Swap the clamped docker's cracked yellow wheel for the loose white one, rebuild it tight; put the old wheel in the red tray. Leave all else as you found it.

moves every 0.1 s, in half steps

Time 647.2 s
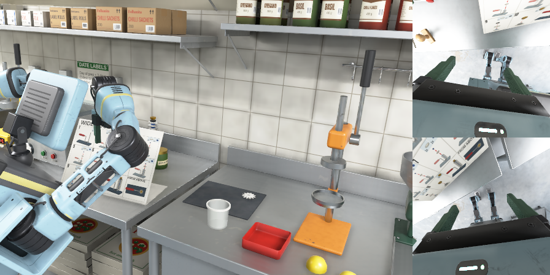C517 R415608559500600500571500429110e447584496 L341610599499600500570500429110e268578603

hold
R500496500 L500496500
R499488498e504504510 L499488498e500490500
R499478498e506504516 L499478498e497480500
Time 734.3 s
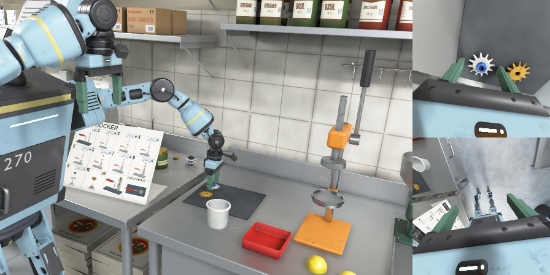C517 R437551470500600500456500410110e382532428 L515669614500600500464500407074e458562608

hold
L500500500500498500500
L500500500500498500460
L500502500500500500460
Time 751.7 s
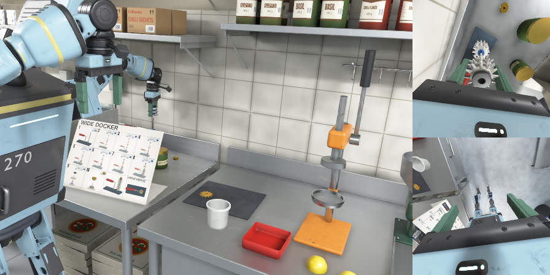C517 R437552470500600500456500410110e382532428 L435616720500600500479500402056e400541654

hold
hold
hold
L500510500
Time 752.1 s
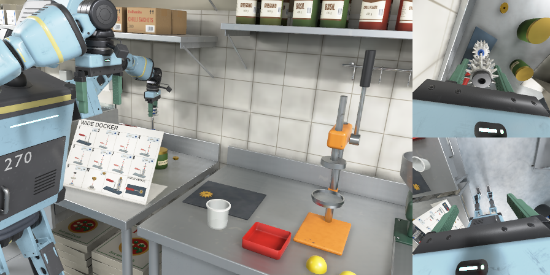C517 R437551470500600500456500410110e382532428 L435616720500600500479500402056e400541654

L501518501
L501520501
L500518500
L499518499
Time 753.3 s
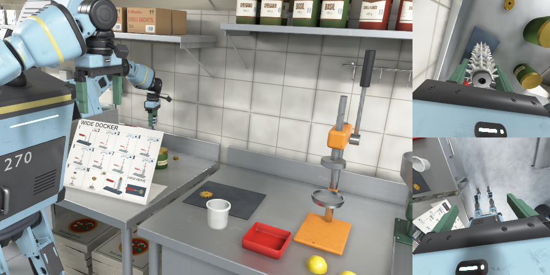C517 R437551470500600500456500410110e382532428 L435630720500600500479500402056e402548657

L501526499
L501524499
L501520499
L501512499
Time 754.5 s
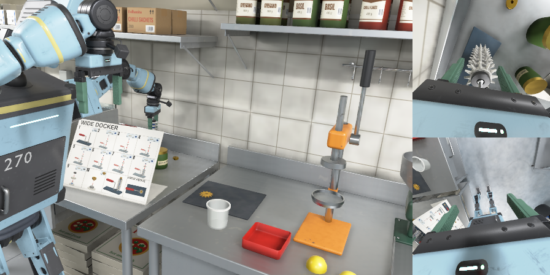C517 R437551470500600500456500410110e382532428 L435635720500600500479500402074e402551657

L500472500500498500500
L500448500500496500500
L500428500500494500500
L504414499500492500500
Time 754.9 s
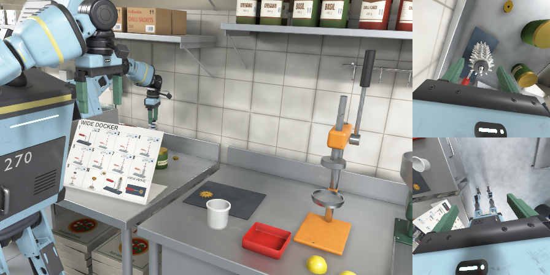C517 R437551470500600500456500410110e382532428 L435623720500600500483500402074e401545656

L514416492500492500472e497466486
L540444475500488500500e509472483
L563480461500486500500
L574514453499484501500
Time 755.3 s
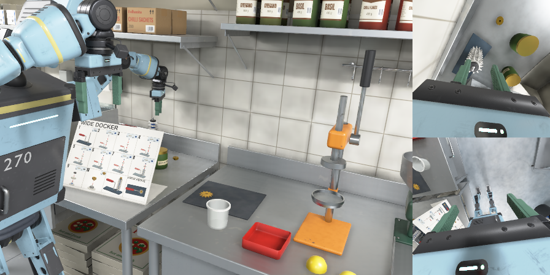C517 R436551470500600500456500410110e382532428 L445613714500600500491500400046e404539652

L571534455500484500500
L561560460500484500500
L551574467499484499500
L548584469499484499500
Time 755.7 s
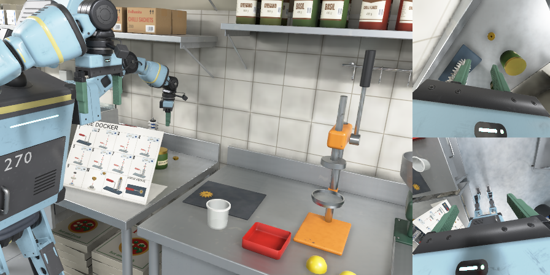C517 R437551470500600500456500410110e382532428 L458626706499600500504500400046e412542650

L548586469501484499500
L546588469501484499500
L540586472500486500500
L527588482500490500500
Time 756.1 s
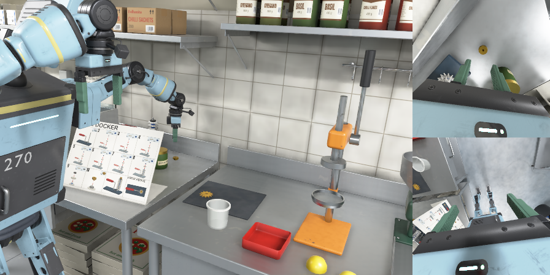C517 R437551469500600500456500410110e382532428 L467646699499600500515500401046e420553651

L514584492500494500500
L506566497
L501546499
L500530500
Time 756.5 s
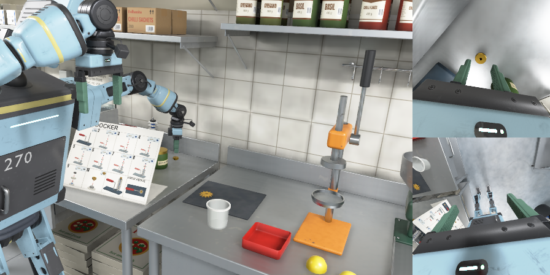C517 R437551470500600500456500410110e382532428 L468659699499600500517500401046e422563652

L500522500501500499500
hold
L500502500
hold
L500500500
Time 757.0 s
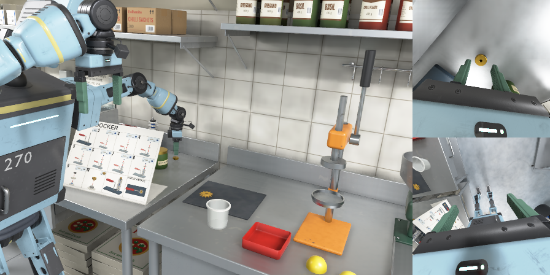C517 R437551470500600500456500410110e382532428 L468661699500600500517500401046e422565653

hold
hold
L500512500
L500524503
L500534503
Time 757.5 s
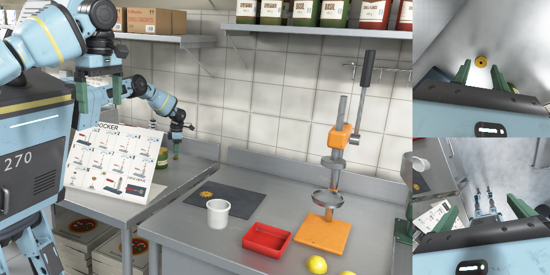C517 R437551469500600500456500410110e382532428 L468664699500600500517500401046e422568653

L499536501
L499530501
L501518501
L500510500
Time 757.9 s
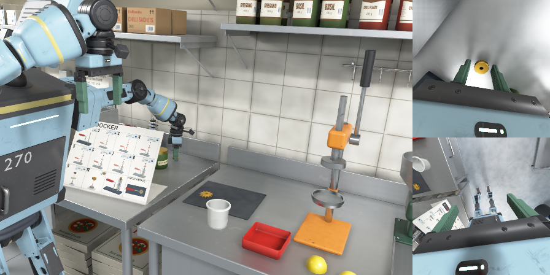C517 R437551470500600500456500410110e382532428 L468669699500600500517500401046e421574654

hold
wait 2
L500500500500500500460
L500500500499500499460
L500500500499500499460
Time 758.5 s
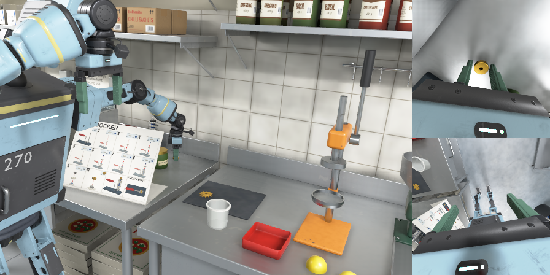C517 R437551470500600500456500410110e382532428 L468670699500600500517500401031e421574654

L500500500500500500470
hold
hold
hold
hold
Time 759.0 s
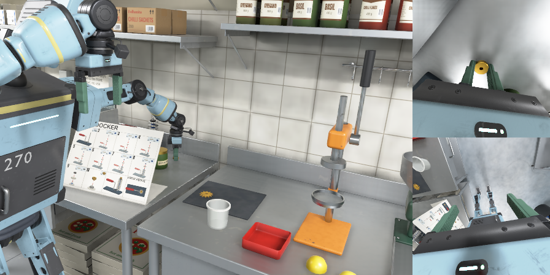C517 R437551470500600500456500410110e382532428 L468670699500600500517500401027e421574654

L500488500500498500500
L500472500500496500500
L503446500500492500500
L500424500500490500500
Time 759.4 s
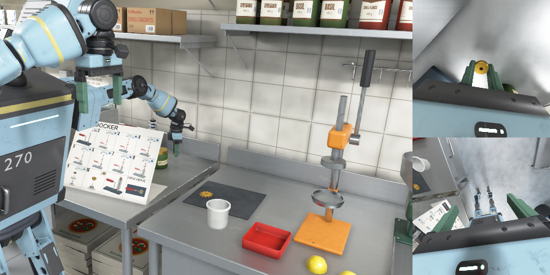C517 R437551470500600500456500410110e382532428 L468662699500600500521500402027e422568653

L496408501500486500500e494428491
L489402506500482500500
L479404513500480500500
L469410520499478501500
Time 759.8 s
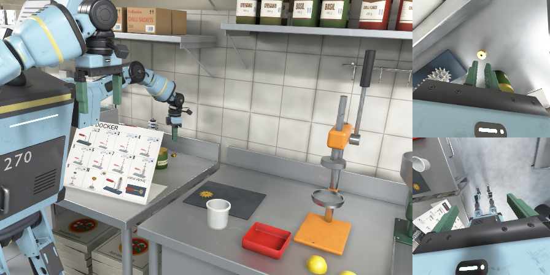C517 R437551470500600500456500410110e382532428 L465641701500600500534500406010e420552650

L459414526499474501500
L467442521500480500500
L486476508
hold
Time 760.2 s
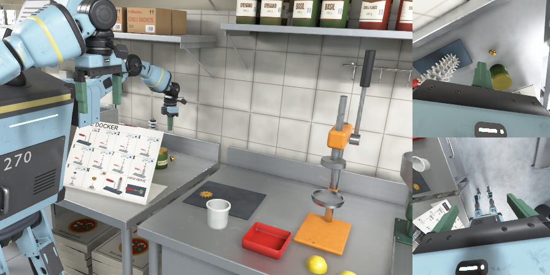C517 R436551470500600500456500410110e382532428 L460631704501600500544500410000e417545649

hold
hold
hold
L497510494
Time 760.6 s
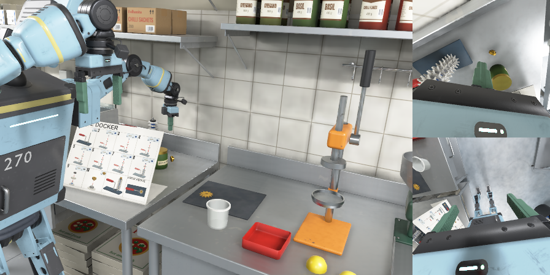C517 R437551470500600500456500410110e382532428 L460631704500600500544500410000e417545649

L497526486500502500500
L499548473500504500500
L499566462500506500500
L496580456500506500500
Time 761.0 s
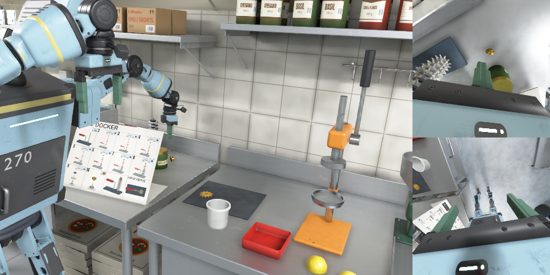C517 R437551470500600500456500410110e382532428 L459643698500600500541500409000e418545649

L496584453500506500500
L496576462500506500500
L497564475500504500500
L499556487
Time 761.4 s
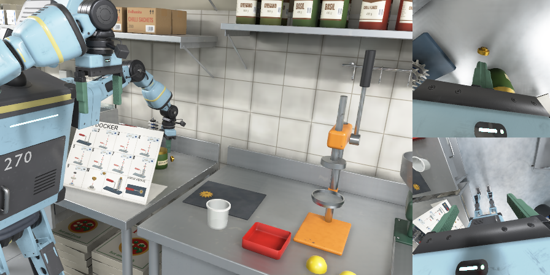C517 R437551470500600500456500410110e382532428 L459659691500600500538500408000e420550649

L500552497
L504538501
L506524503
L508510503
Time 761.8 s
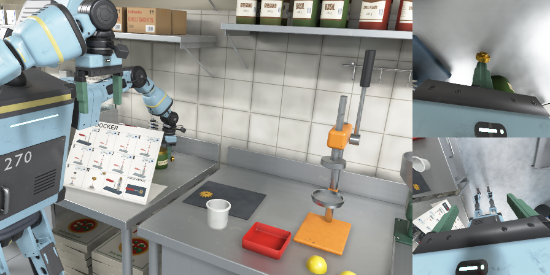C517 R437551470500600500456500410110e382532428 L459666691500600500538500408000e421557651

L511504503
L514498506
L511500506
L511500506
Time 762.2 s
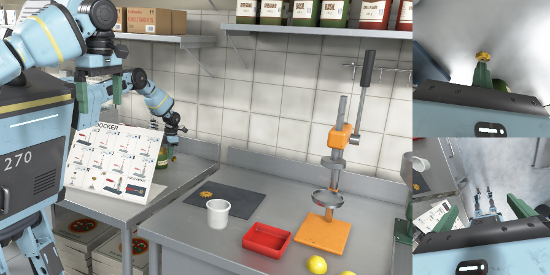C517 R437551470500600500456500410110e382532428 L462666692500600500538500408000e422559651

L511500506
L513500504
L511500503
L511496506
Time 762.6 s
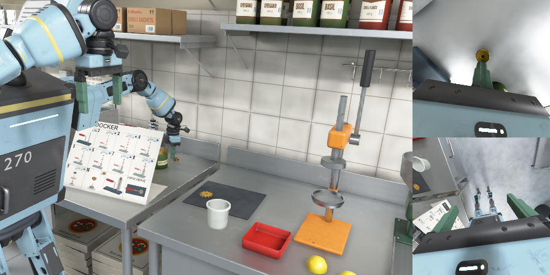C517 R437551470500600500456500410110e382532428 L465666693500600500538500408000e422561652

L508494506
L508486503
L511476503500500500540
L514476506500500500540
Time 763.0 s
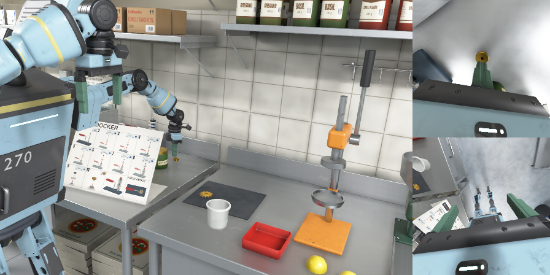C517 R437551470500600500456500410110e382532428 L467662694500600500538500408006e423561651

L514484506500500500540
L510492504500500500533
hold
hold
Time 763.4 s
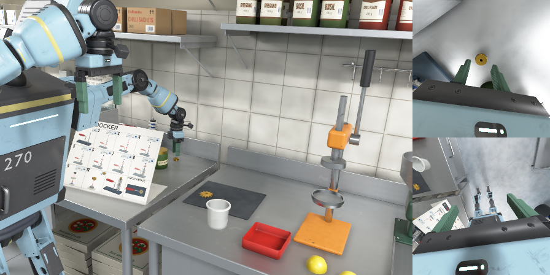C517 R437551470500600500456500410110e382532428 L469661694500600500538500408047e423561651

hold
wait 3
L501512501
L503524503
L503534503
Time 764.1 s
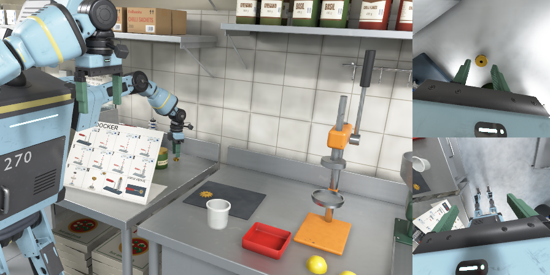C517 R437551469500600500456500410110e382532428 L469663695500600500538500407047e423564652

L503534503
L500530500
L500520500
L500510500
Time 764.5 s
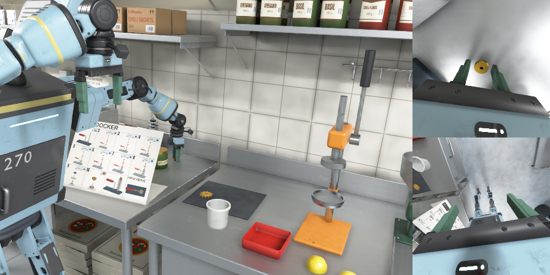C517 R437551470500600500456500410110e382532428 L469669695500600500538500407047e423570653

hold
hold
hold
L500500500500500500460
L500500500500500500460
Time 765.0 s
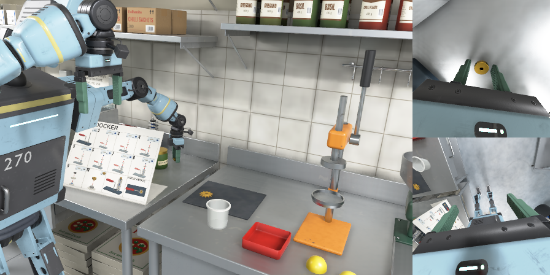C517 R437551470500600500456500410110e382532428 L469670695500600500538500407040e423570653

L500500500500500500461
hold
hold
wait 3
L500488500
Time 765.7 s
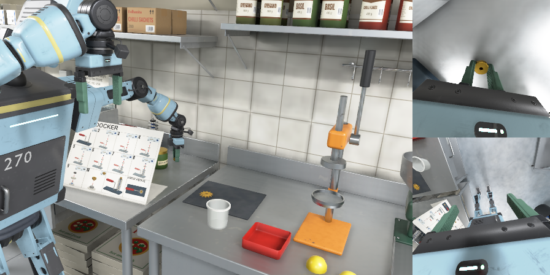C517 R437551470500600500456500410110e382532428 L469670695500600500538500407027e423570653

L500472500500498500500
L501444499500494500500
L500422500501492501500e499436487
L496406504501492501500
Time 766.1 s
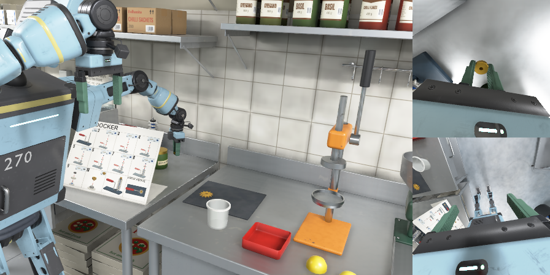C517 R437551470500600500456500410110e382532428 L469659695500600501541501409027e423560651

L487404507500490500500
L477406517500486500500
L466410525499484501500
L456412532499484501500
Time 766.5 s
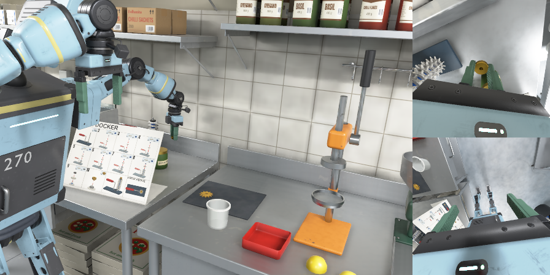C517 R437551470500600500456500410110e382532428 L464638698500600501550501413027e420546648

L449418536500482500500
L446422539500480500500
L444424540500480500500
L440438545500482500500
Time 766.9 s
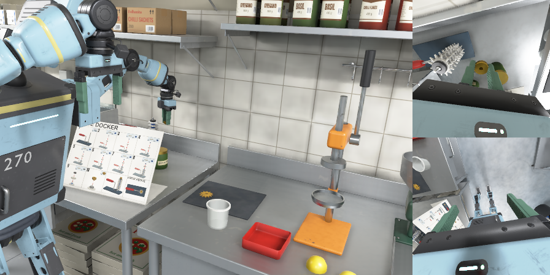C517 R437551470500600500456500410110e382532428 L453621707500600500562500421027e414538647

L436456549500482500500e467498515
L433476552500484503500e467510521
L436494549500486503500e476518521
L453504535500488500500
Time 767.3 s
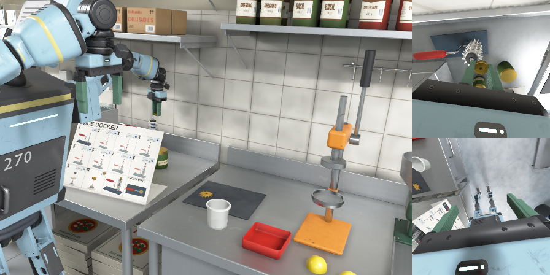C517 R436551470500600500456500410110e382532428 L439615718500600500571500430027e407539651

L476508518
L490504507501498501500
hold
hold
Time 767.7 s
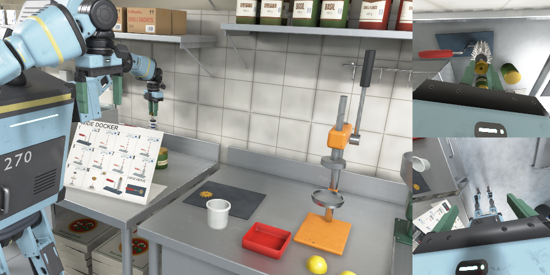C517 R437551470500600500456500410110e382532428 L435616720500600500573501432027e406541652

hold
hold
L500506500
L499512501
L497514500
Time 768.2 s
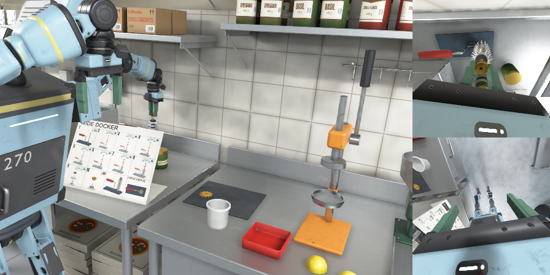C517 R437551470500600500456500410110e382532428 L435617720500600500573501432027e406541652

L500512500
L500510500
L500510500
L500508500
